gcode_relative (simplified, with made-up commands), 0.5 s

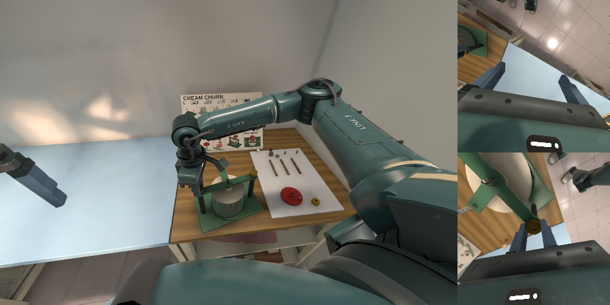R 405 -68 1013, 0 0 -100, -86 51 0, 27. L 338 214 1201, 0 0 -100, 0 100 0, 110. Base. Camera 106 -35 1410, 69 -31 -66, -42 -91 0

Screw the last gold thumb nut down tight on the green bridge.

T1 G91 G1 X0.7 Y-0.2 Z-0.6 A-0.1 B-0.2 C-45.6 S0.3
